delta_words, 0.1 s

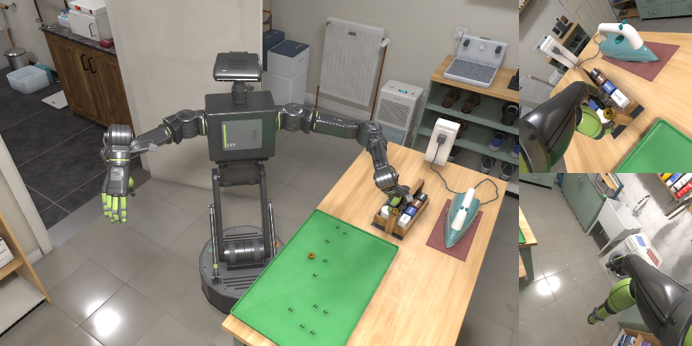R -409 905 921, 0 100 0, -4 0 -100, 96, tips 15 -12 123, 21 106 124, 4 106 125, -13 107 122, -28 104 102. L 527 1125 1130, -2 100 -1, -82 -3 -58, 31, tips 15 -24 124, 24 -70 126, 7 -70 126, -10 -41 66, -21 -39 59. Base. Camera 1256, 0 64 77, 100 0 0

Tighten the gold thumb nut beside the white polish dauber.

R right 0t500500500 L away 1 close 1t500500500i500500500m500500500r500500500l500500500 B500500500
